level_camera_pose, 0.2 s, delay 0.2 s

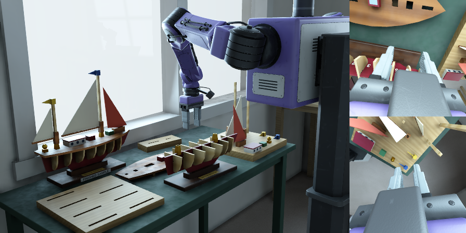R 351 316 1847, 0 100 0, -9 0 100, 24. L 62 430 1600, 0 100 -1, 71 0 71, 55. Base. Camera 598, 0 24 97, 100 2 0
R588579712500600500491500600024 L516607650500600499571500571055 B500500500

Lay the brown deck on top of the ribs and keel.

L493622646500600500567500575055
